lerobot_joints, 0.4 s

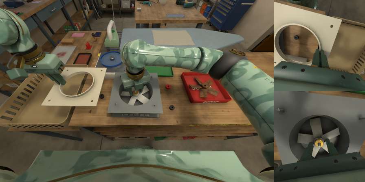R joints 89 13 -85 105 120 -118 -67, 409 6 63, 0 0 -100, 30 -95 0, 43. L joints 136 69 -123 123 133 -102 81, 404 324 143, 0 0 -100, 1 100 0, 3. Torso joints 285. Base. Camera 158 0 447, 55 0 -84, 0 -100 0
{"right_j1.pos": 88.8, "right_j2.pos": 12.6, "right_j3.pos": -84.6, "right_j4.pos": 104.6, "right_j5.pos": 120.4, "right_j6.pos": -117.7, "right_j7.pos": -66.9, "right_grip.pos": 39, "left_j1.pos": 136.4, "left_j2.pos": 69.4, "left_j3.pos": -123.0, "left_j4.pos": 123.3, "left_j5.pos": 132.9, "left_j6.pos": -102.3, "left_j7.pos": 80.8, "left_grip.pos": 3, "t1.pos": 284.9, "forward.pos": 0.0, "left.pos": 0.0, "turn_left.pos": 0.0}

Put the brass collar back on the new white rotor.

{"right_j1.pos": 92.6, "right_j2.pos": 12.5, "right_j3.pos": -84.1, "right_j4.pos": 104.9, "right_j5.pos": 124.8, "right_j6.pos": -118.4, "right_j7.pos": -65.8, "right_grip.pos": 39, "left_j1.pos": 136.5, "left_j2.pos": 69.5, "left_j3.pos": -123.0, "left_j4.pos": 123.3, "left_j5.pos": 133.0, "left_j6.pos": -102.3, "left_j7.pos": 80.7, "left_grip.pos": 0, "t1.pos": 285.0, "forward.pos": -0.2, "left.pos": 0.0, "turn_left.pos": 0.0}
